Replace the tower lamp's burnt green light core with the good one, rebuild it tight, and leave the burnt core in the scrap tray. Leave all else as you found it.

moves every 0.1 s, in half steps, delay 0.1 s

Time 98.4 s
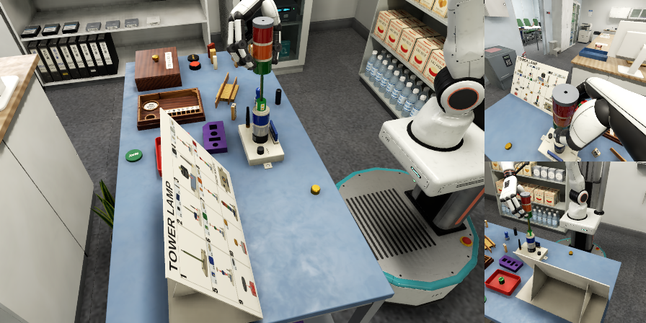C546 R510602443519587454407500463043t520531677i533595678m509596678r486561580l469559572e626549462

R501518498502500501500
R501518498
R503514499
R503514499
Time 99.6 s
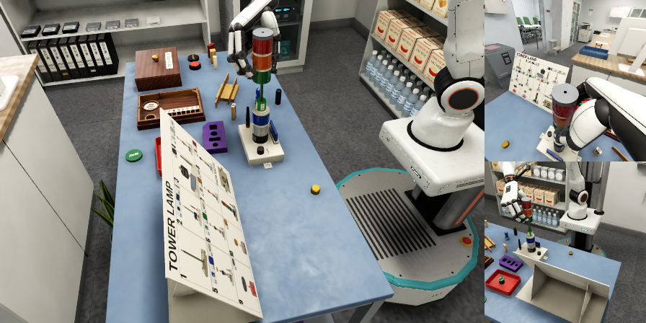C546 R510610443519587455407501463043t520531677i533595678m509596678r486561580l469559572e626549462

R502526501
R502528501
R503526499
R502526501
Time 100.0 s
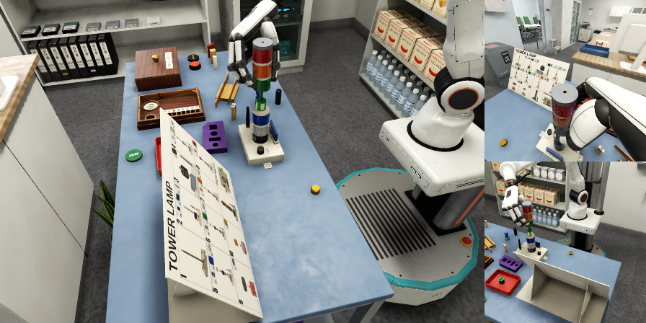C546 R510617443519587455407500463043t520531677i533595678m509596678r486561580l469559572e625549462

R504528501
R502526501
R502526501
R503526499
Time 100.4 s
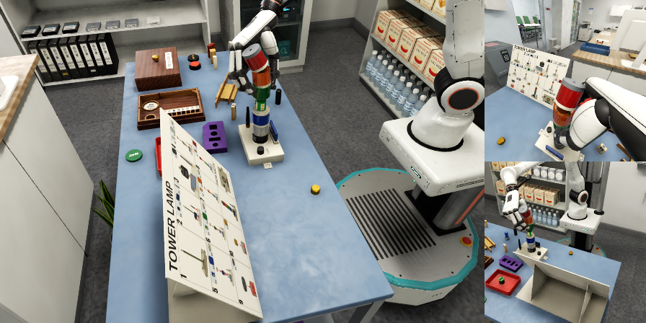C546 R510622443519587455407501463043t520531677i533595678m509596678r486561580l469559572e624550462

R503528499
R503528499t502510498m500496499
R502526501
R504524501
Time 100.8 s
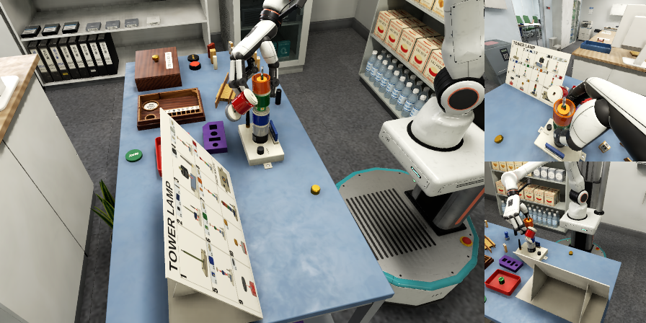C546 R510630443519587455407501463043t521531677i533595678m509596678r486561580l469559572e623550462

R504520501
R502516501
R502514501
hold
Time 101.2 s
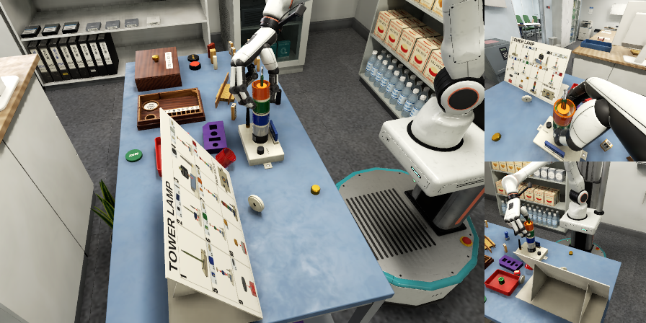C546 R510633443519587455407501463043t521531676i533595678m509596678r486561580l469559572e622551463

hold
hold
hold
hold
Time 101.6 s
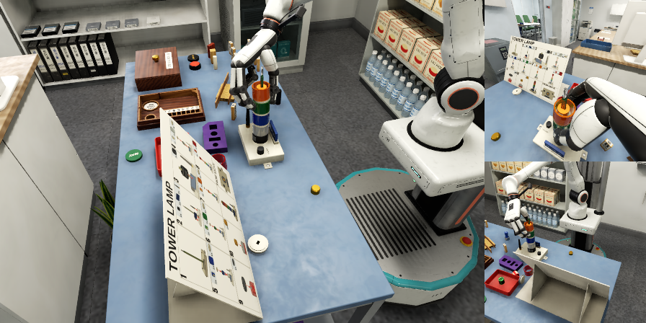C546 R510634443519587455407500463043t521531676i533595678m509596678r486561580l469559572e622551463

hold
Rt500510498
hold
hold
